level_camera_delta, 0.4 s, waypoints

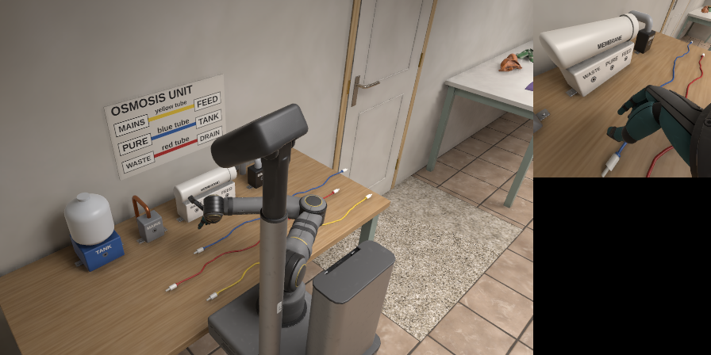R -212 989 1143, -56 82 11, 52 25 82, 16, tips 12 19 104, 13 59 106, 5 37 62. Base. Camera 1074, 1 56 83, 100 -2 0

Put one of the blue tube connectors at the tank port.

R589502553492555510501t500500500i500499500m500500500
